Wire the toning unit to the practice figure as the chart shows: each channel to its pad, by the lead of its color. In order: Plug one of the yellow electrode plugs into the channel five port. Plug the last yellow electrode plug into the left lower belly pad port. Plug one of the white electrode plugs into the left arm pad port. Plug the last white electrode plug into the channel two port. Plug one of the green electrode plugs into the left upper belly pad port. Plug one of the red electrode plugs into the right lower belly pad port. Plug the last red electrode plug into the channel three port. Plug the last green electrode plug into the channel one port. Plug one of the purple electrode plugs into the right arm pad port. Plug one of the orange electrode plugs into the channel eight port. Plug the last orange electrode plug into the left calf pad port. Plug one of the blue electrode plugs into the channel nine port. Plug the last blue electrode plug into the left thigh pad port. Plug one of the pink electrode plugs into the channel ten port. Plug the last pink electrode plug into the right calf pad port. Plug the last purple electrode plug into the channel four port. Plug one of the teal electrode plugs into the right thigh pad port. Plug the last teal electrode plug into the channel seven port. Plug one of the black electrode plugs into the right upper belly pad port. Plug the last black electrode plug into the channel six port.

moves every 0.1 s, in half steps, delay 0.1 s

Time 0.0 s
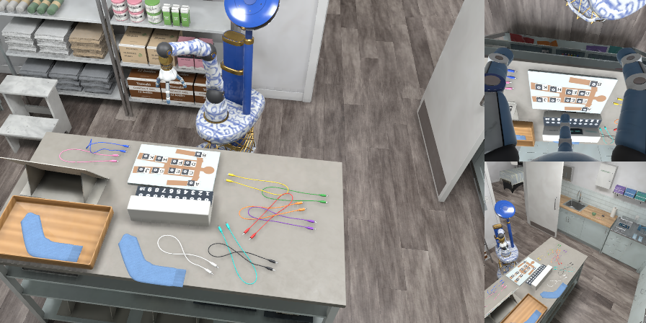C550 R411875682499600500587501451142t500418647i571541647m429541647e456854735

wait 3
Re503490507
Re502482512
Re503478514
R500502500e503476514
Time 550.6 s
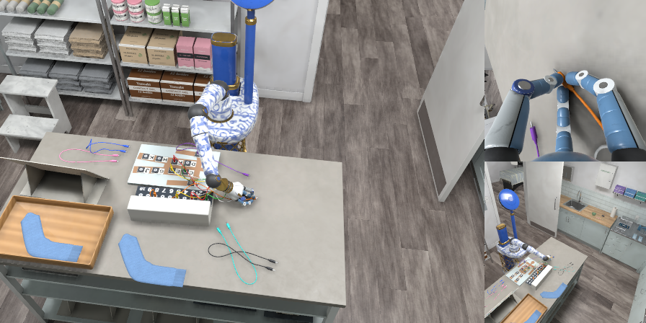C550 R518947564570571512430571488008t500488646i511502645m488503645e453862624

Rt500522486i472488478m528488479
Ri472488479m528489480
Rt500518489i473490481
Ri473490480
R500506500
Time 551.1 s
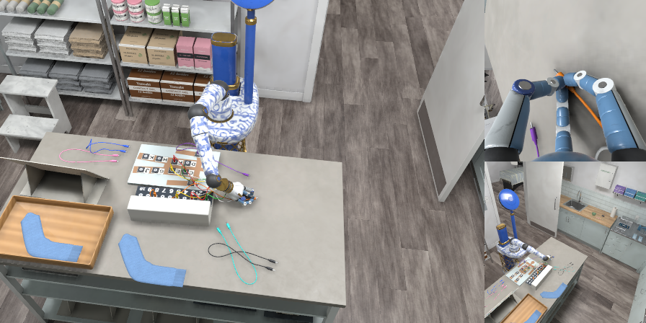C550 R519947564570570512431571488002t500492643i509500644m490500644e453862624

R500496500t500517489
R500484500
R500474500
R500472500
R500484500
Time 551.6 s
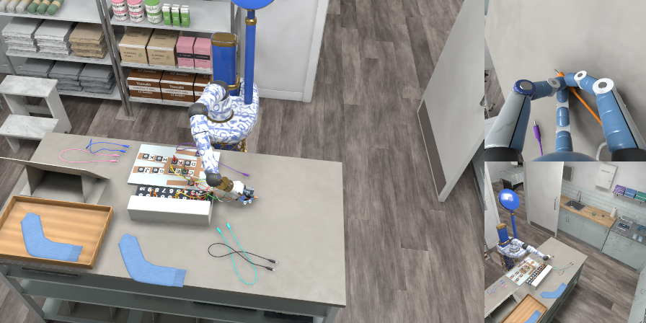C550 R519943564570571512430571488001t500494643i509501644m490501644e453859625

hold
hold
R492458503494496504500
R484416505487494511500
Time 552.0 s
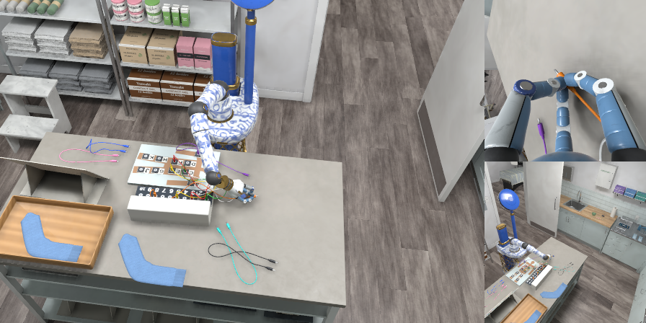C550 R518941565569571512430570487001t500494643i509501644m490501644e453856626

R483392507480492522500
R481386508474492530500
R481382510471492535500e534398573
R481380510469494537500e539408577
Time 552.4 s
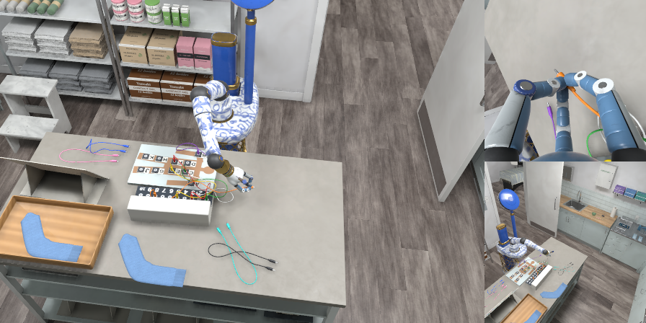C550 R514917566555584501420553473001t500494643i509501644m490501644e459834640

R481380510469496537500e541420583
R481382510469498537500e541432583
R479382510467502535500
R473386510469504533500
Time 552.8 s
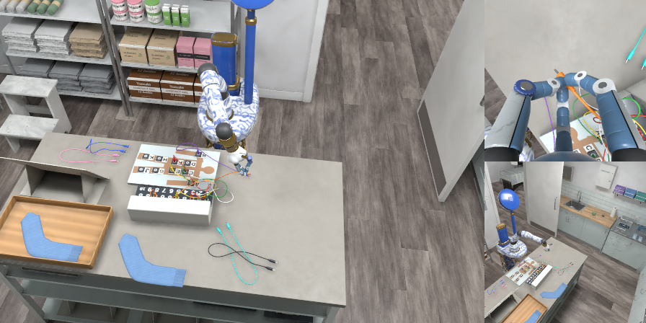C550 R508890567530593480410521462001t500494643i509501644m490501644e467818659

R449406516473510532500
R426430522479516534500
R406470526491518533500
R394508527499520532500
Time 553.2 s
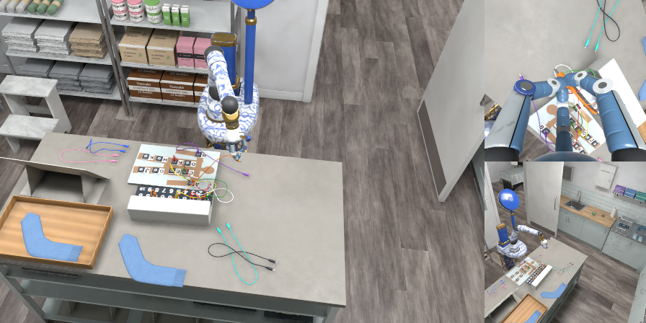C550 R495872571505592461405492469001t500494642i509501644m490501644e471810675

R390530527503522530500
R392534529507522530500
R392536529508522529500
R390538529508522527500
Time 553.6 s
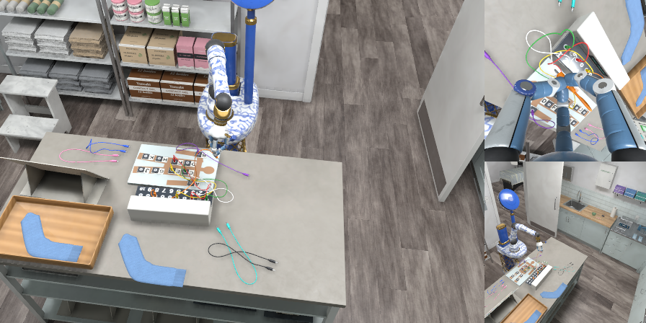C550 R470878578479591465406472483001t500494642i509501644m490501644e471809679

R390538529508522527500
R390536529510522525500
R390538527510522523500
R390538527510520523500
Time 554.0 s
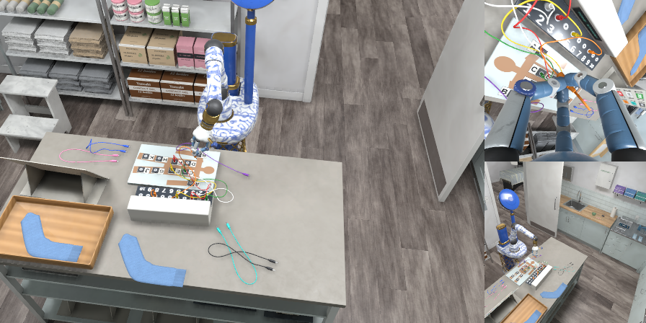C550 R445886585458587476411455496001t500494642i509501644m490501644e469810677

R390538529510520523500
R390538529510520523500e477512468
R390538527512520521500
R388538528512520519500
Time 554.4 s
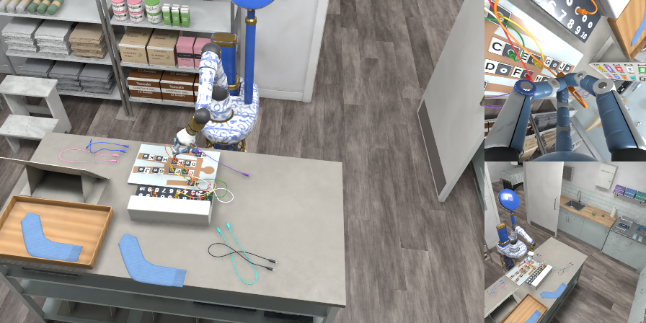C550 R420894591441580490419441505001t500494642i509501644m490501644e465812671

R390538527510520519500
R390540527510520519500
R392544527511518517500
R396552527513516515500
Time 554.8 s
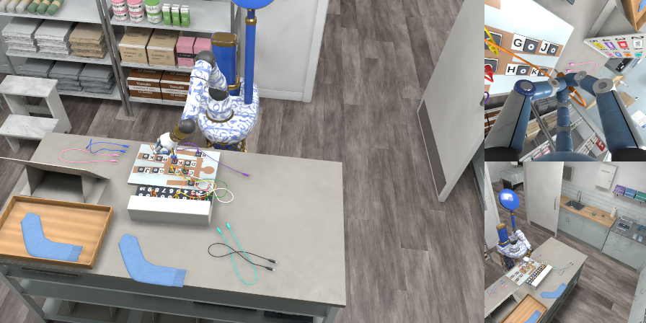C550 R396902598431572506429431512001t500494642i509501644m490501644e459818660

R412572525509512511500
R431588518505506508500e462544451
R459588512
R482580505
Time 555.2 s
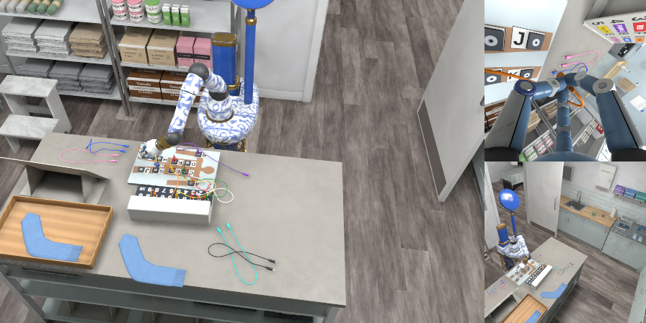C550 R378918603427567515435425513001t500494642i509501644m490501644e451827650

R496562502
R500544502
R500524502
R500508500
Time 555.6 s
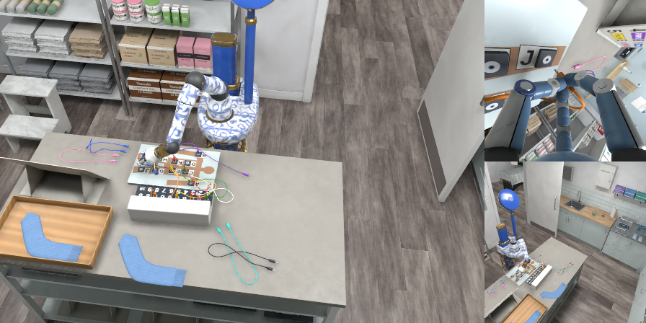C550 R377930603427566515435425512001t500494642i509501644m490501644e450832645

hold
hold
hold
R500502498500502498500
R500504496498502494500
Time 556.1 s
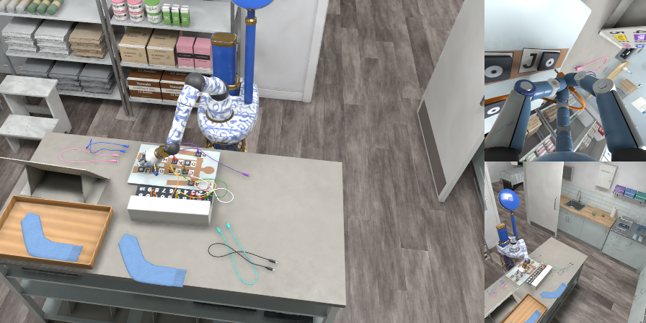C550 R377930603427567515435425513001t500494642i509501644m490501644e449832645

R502504496498502494500
R500504496498502496500
R500506498498502496500
R500506500
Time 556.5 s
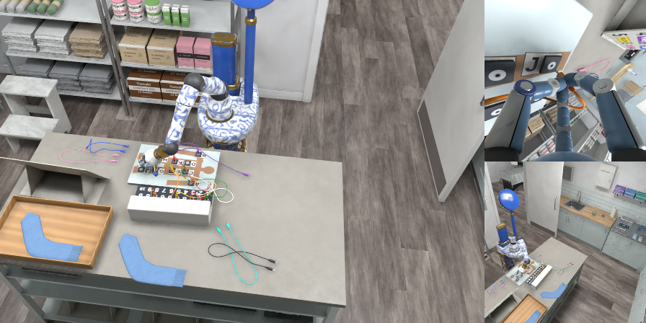C550 R377932602430570515432428515001t500494642i509501644m490501644e448832645

R500504500
R500504500
hold
hold
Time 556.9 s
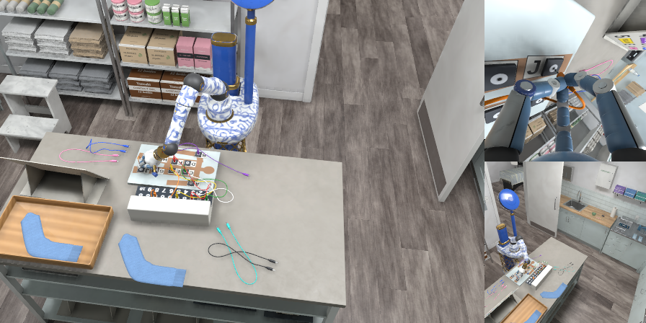C550 R377933602430570515432429515001t500494642i509501644m490501644e448833644

R500502500
hold
hold
R500500500
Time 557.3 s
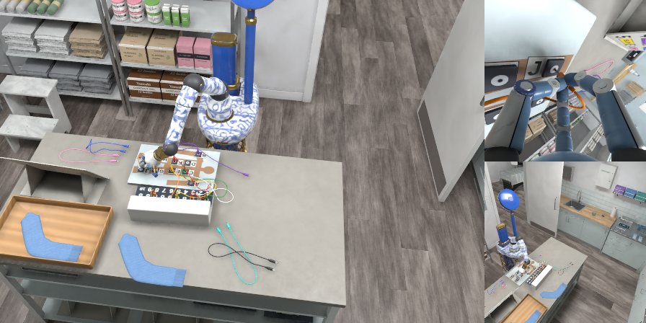C550 R377933602430570515432429515001t500494642i509501644m490501644e448833644

R500502500
hold
R500502500
hold
hold
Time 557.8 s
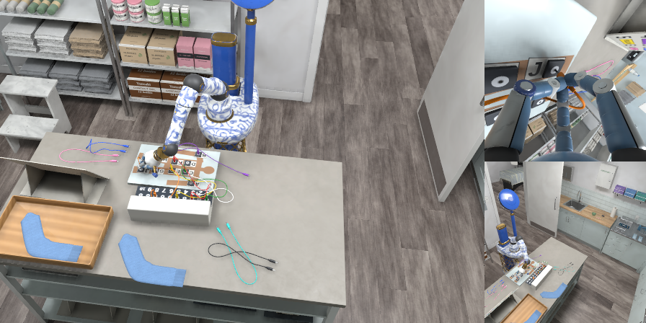C550 R377934602430570515432429515001t500494642i509501644m490501644e448833644

R500502500
hold
R500502500
hold
R500500500
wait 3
Rt500516490i473488479m527489480
hold
Rt500518487i470487475m530487476
R500506500t500520485i467485471m532486472
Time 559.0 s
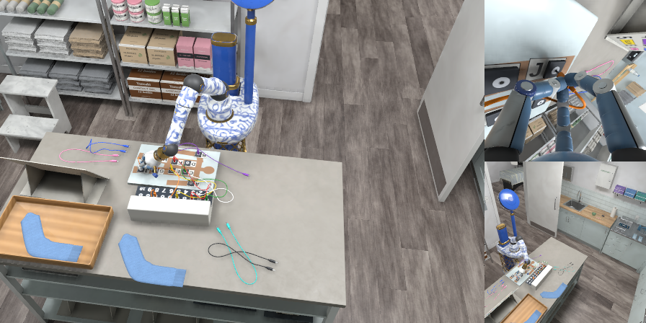C550 R377934602430570515432429515001t500495643i509501644m490501644e448833644

R500512500t500521485m533486472
R500514500
R500514500m533485471
R500514500
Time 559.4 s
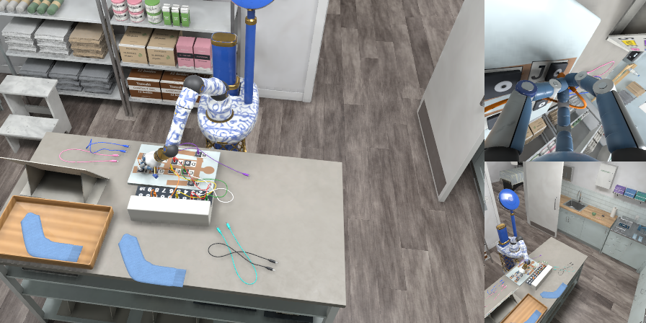C550 R377935602430570515432428515000t500497642i509502645m490502644e448834643

R500516500i466484470
R502516500
R502518500
R500520500m534484470
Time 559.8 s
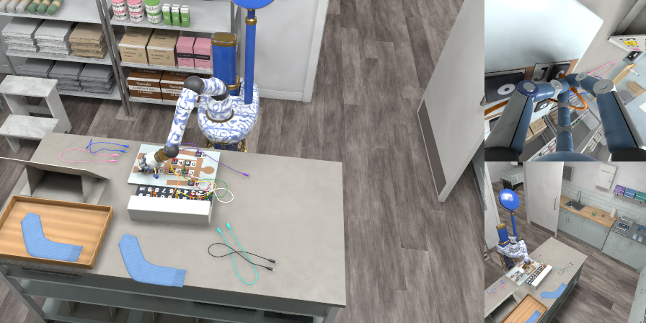C550 R378937602430570515432428516000t500499641i509504645m489502645e448835642

R500516498
hold
hold
R498500498500500500500
hold
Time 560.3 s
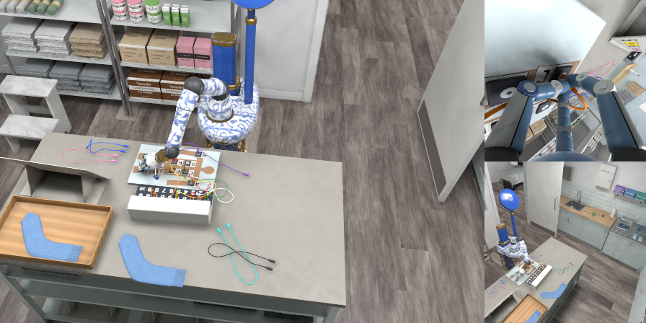C550 R378937602429569515433428515000t500499641i509504645m489502645e448836641

Ri466482469
hold
R500500500500500500500
hold
hold
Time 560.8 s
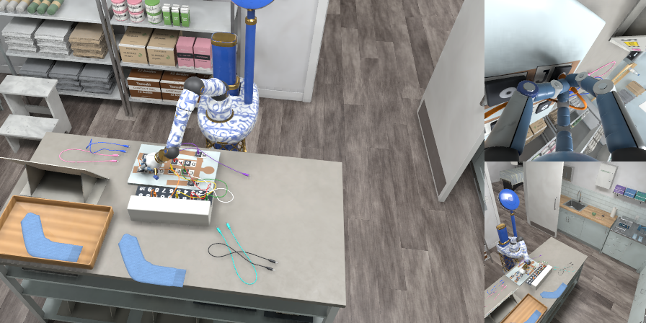C550 R378937602429569516433428515000t500499641i509504645m489502645e448836641

hold
Rm534484470
Rt500513490i470485475m530486475
Rt500501499i484493490m517494490
Rt500490505i500502500m501503500
Rt500487506i504504502m497505502
Rt500490504i505505502m497506502
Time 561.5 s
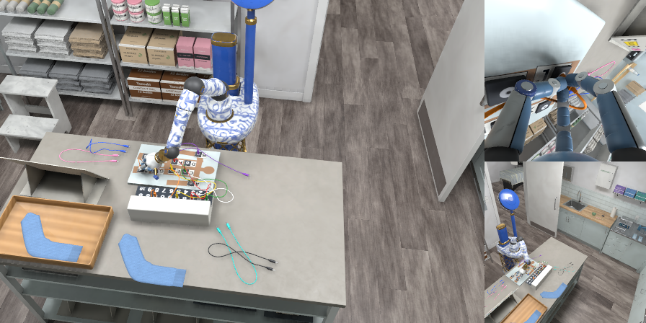C550 R378937602429569515433428515005t500490645i510504645m489503645e449836642

Rt500496502m498506502
R498504500t500496501i503503501m497506501
R500508500500500498500i501501500m499505501
R502502500t500493501i501501500m498504500
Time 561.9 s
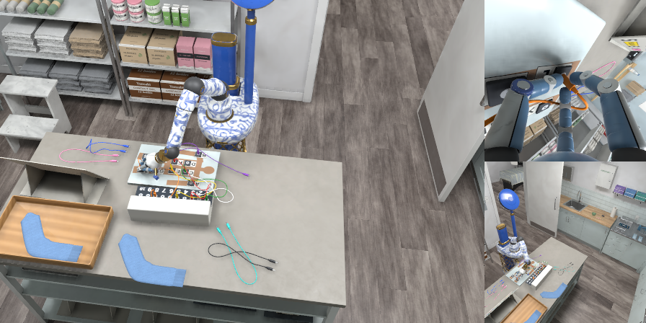C550 R378938602430569515432428516014t500489645i514508647m485510647e448836641

R502494500t500492502m500499499
R508486499t500489502i502501500m498499499
R514480497t500491502m499498500
R522470494t500496501i502501500m498500500
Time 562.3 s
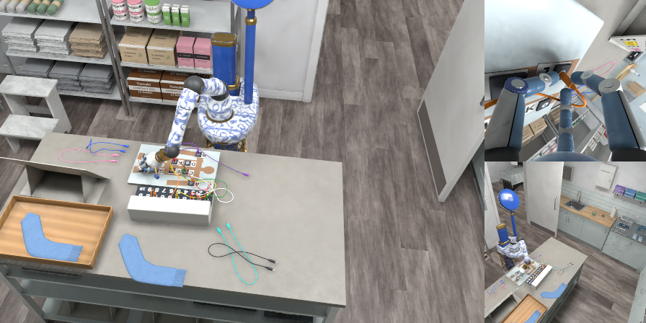C550 R380935601430570515432428516023t500478647i516509647m484510647e449834643

R530458493t500501500i502501500
R524442496t500503499
R510426497
R500418498
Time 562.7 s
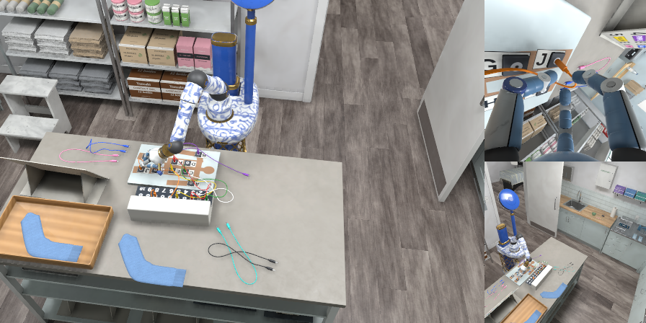C550 R384922600430570515432428516024t500480646i517510647m483510647e453827648

R498418498
R500442500
hold
R498498500
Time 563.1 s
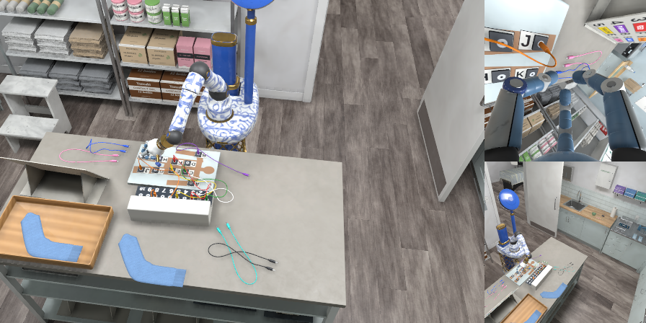C550 R384910601430570515432428516024t500480646i517510647m483510647e455823654

R498500500
hold
hold
B500499500
B500495500
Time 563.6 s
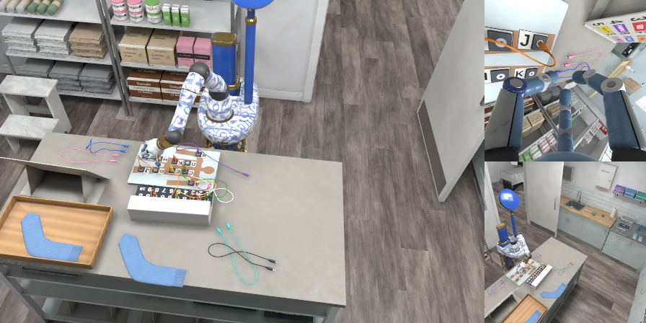C550 R384910601430570516432428516024t500480646i517510647m483510647e454823654

B500488500
B499480500
B499473500
B499467500
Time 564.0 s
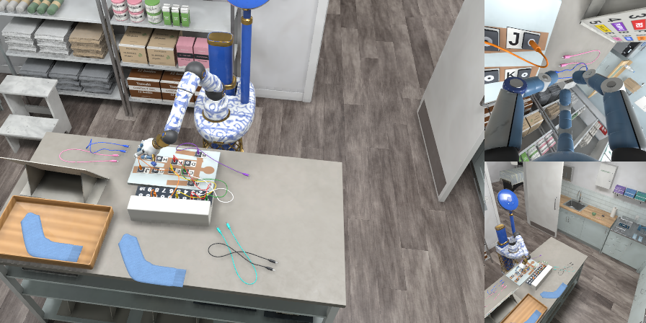C550 R376910602430570516432428516024t500480646i517510647m483510647e446823655

B498461500
B498456500
B498452500
B498448500
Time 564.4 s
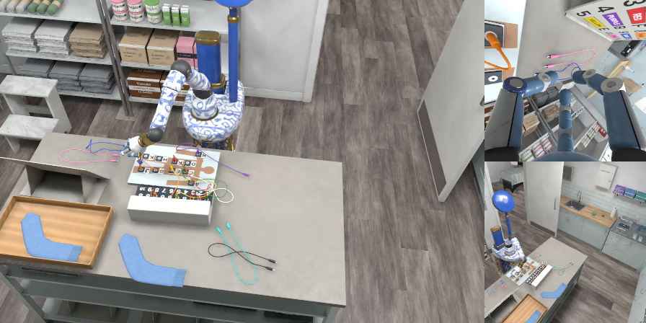C550 R357910604430570516432428516024t500480646i517510647m483510647e427823657

B498446500
B498445500
B498446500
B498448500
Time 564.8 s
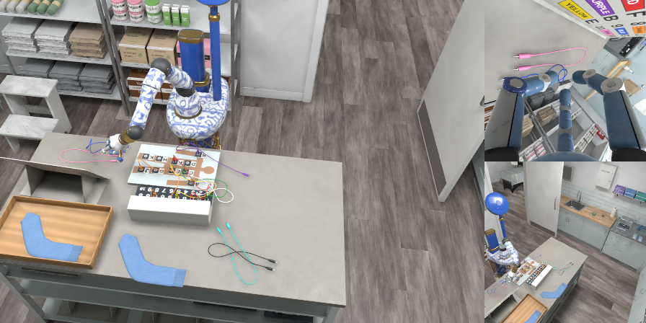C550 R332910607430570516432428516024t500480646i517510647m483510647e403823660

B498449500
B499453500
B499457500
B498463500
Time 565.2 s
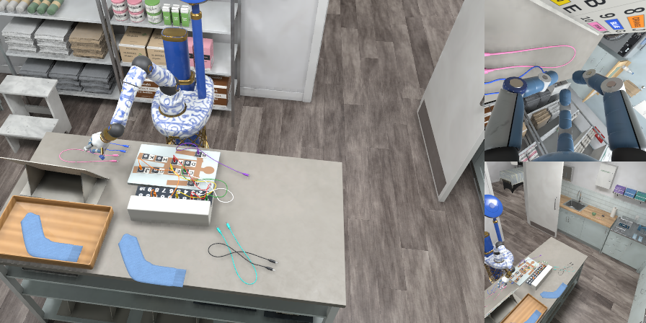C550 R312910609430570516432428516024t500480646i517510647m483510647e382823663

B499469500
B499476500
B499483500
B500490500
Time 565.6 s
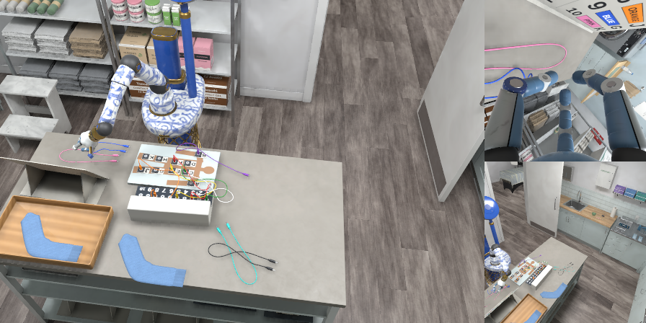C550 R300910611430570516432428516024t500480646i517510647m483510647e371823664

hold
hold
hold
hold
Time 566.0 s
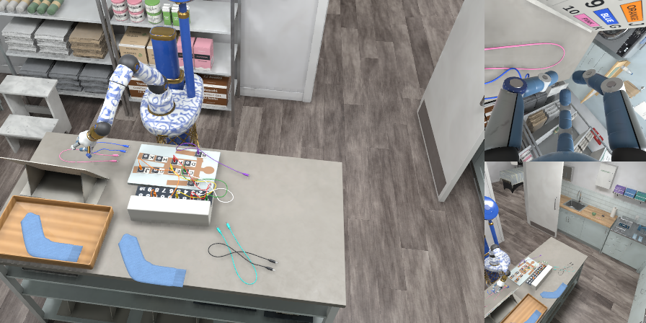C550 R300910611430570516432428516024t500480646i517510647m483510647e370823664

hold
hold
R523504530508500481500
R543510559517500462500
R552512574518498446500
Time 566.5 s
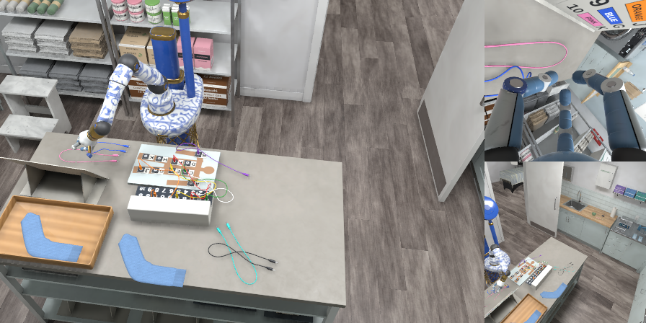C550 R303911616437575519426434513024t500480646i517510647m483510647e369821668

R555514578517498434500
R550514574512498427500
R548514568504498425500
R544518565496500424500
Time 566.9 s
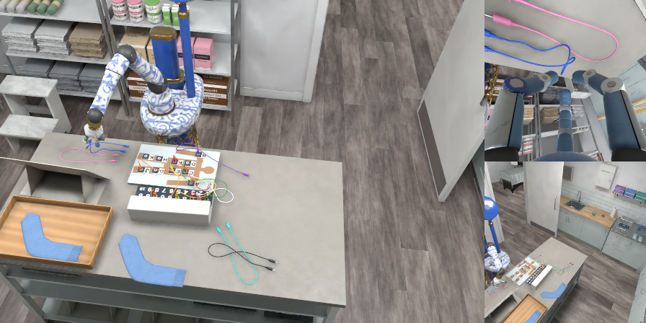C550 R316915633478594527403476506024t500480646i517510647m483510647e363817679

R541520563488502425500
R537526561482506427500
R535530559476510430500
R535536557472516432500
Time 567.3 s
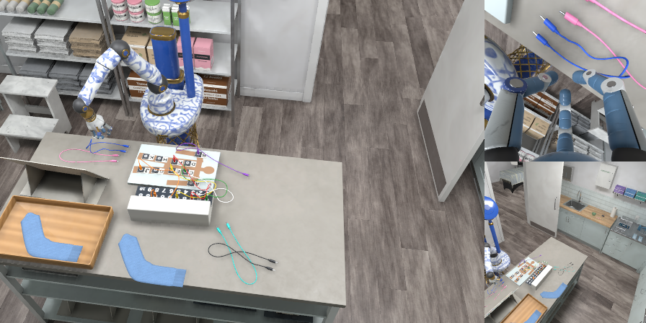C550 R327921646530594516405530507024t500480646i517510647m483510647e352819687

R533540553473522438500e421534543
R528542546476522450500e427536538
R523538536483518465500e444530527
R516524521492510481500
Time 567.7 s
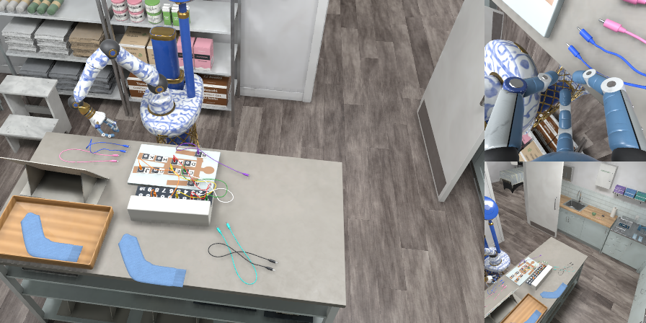C550 R334929657566575493426567510024t500480646i517510647m483510647e338825694

hold
hold
hold
R518512476500504500500
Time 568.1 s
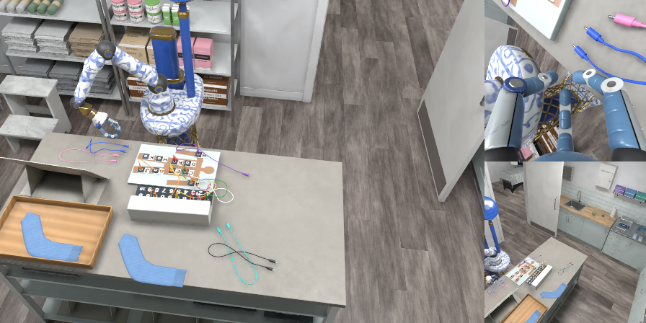C550 R336931658570571490430571510024t500480646i517510647m483510647e336826695

R538528455500510500500
R538538455500510500500
R528540470500508500500
R515536483
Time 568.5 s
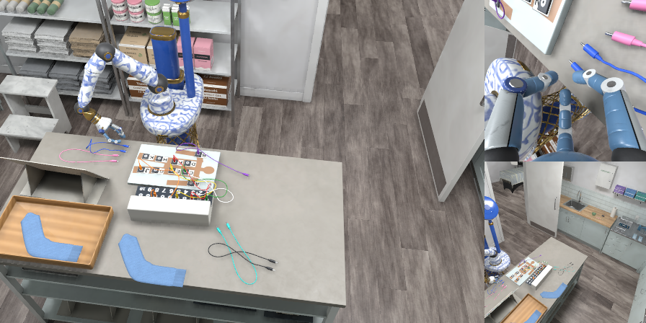C550 R342936651570570486431571514024t500480646i517510647m483510647e335828691

R505532494
R500526498
R500520500
R500512500
